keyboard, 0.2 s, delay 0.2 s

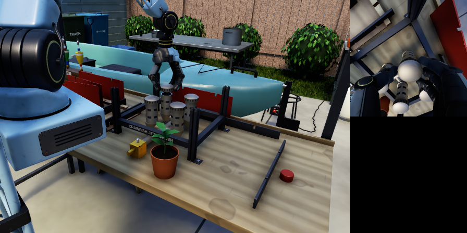R -30 356 1091, 3 100 1, 91 -3 41, 58, tips 0 -38 175, 30 32 177, 0 44 178, -30 31 177. Base. Camera 544, 1 42 91, 100 -3 0

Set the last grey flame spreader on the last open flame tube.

> f7 x15 thumb 0 -1 0 middle 0 1 0
